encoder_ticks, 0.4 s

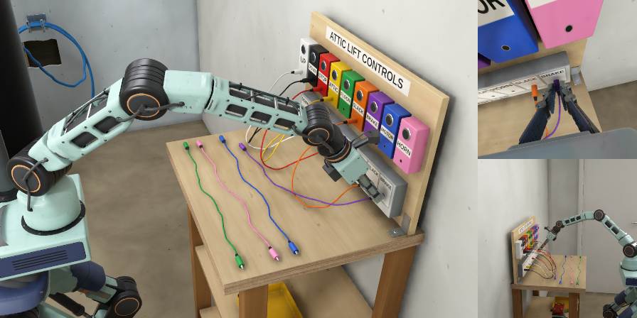R joints 35 47 24 68 -5 32 -21, 771 -232 92, 62 0 -78, 0 -100 0, 13. Torso joints 269. Base. Camera 160 -1032 823, 27 79 -55, 95 -32 0
2452,2582,2321,2820,1996,2411,1806,13,269,0,0,2048

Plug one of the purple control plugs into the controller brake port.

2442,2608,2322,2785,1995,2405,1802,0,269,0,0,2048
